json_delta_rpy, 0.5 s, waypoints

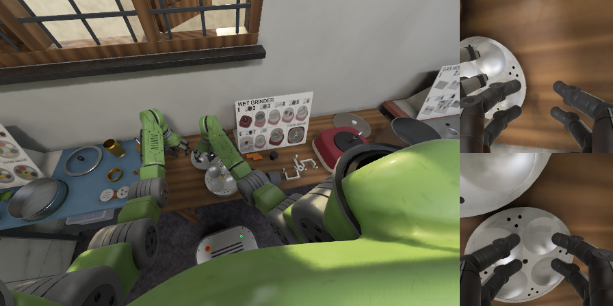R 541 -21 54, 1 22 -98, 4 97 22, 38, tips 19 -27 147, 18 27 147, -18 27 147, -18 -27 147. L 602 89 75, -7 -21 -97, 29 93 -23, 38, tips 19 28 147, 18 -27 147, -18 -27 147, -18 27 146. Base. Camera 100 -21 777, 50 -16 -85, -31 -95 0

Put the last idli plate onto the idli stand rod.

{"right": {"position": {"x": 15.2, "y": -77.7, "z": 2.2}, "rotation": {"roll": -0.1, "pitch": 0.1, "yaw": -14.6}, "thumb": {"thumb_x": 0.0, "thumb_y": 0.0, "thumb_z": -0.4}, "index": {"index_x": 0.0, "index_y": -0.8, "index_z": -0.1}, "middle": {"middle_x": 0.0, "middle_y": -0.6, "middle_z": -0.4}, "ring": {"ring_x": 0.0, "ring_y": -0.1, "ring_z": -0.6}}, "left": {"position": {"x": -0.6, "y": -42.3, "z": -18.5}, "rotation": {"roll": -0.1, "pitch": -0.2, "yaw": 0.1}, "thumb": {"thumb_x": 0.0, "thumb_y": -0.5, "thumb_z": 0.0}, "index": {"index_x": 0.0, "index_y": -0.3, "index_z": 0.1}, "middle": {"middle_x": 0.0, "middle_y": 0.1, "middle_z": 0.1}, "ring": {"ring_x": 0.0, "ring_y": 0.0, "ring_z": -0.1}}, "base": {"forward": 0.1, "left": 0.1, "turn_left": 0.0}}
